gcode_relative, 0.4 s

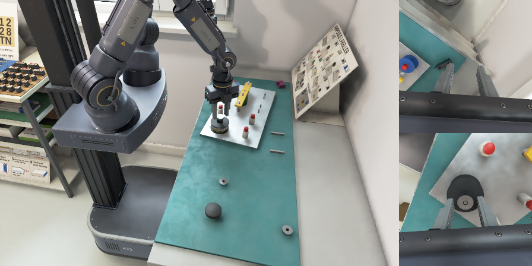R 404 -6 90, 0 0 -100, 84 54 0, 38. L 291 401 190, 0 0 -100, -48 87 0, 38. Base. Camera 461 -833 714, -12 74 -66, 99 16 0

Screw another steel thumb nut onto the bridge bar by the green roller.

T1 G91 G1 X45.5 Y-78.6 Z12.1 A0.1 B0.1 C7.4 S38.2
T2 G91 G1 X0.2 Y0.0 Z-0.1
